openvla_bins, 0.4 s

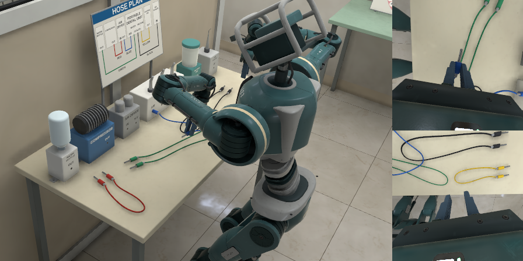R 206 -242 2027, -14 80 59, 35 -52 78, 31. L -26 4 1890, -30 90 31, -75 -42 50, 14. Base. Camera 1977, 8 -81 -57

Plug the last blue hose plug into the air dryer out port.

128 128 128 128 128 128 71 104 120 136 124 178 162 0 128 128 128
